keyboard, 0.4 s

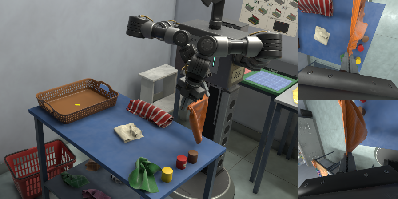R 314 692 1395, 44 79 -43, -68 61 41, 2. L 191 678 1238, -16 98 15, 70 22 -68, 2. Base. Camera 947, 3 47 88, 100 -7 0

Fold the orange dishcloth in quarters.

R> d8 r4 s3 i3 e2 l1 x2 L> f6 w1 q1 x2
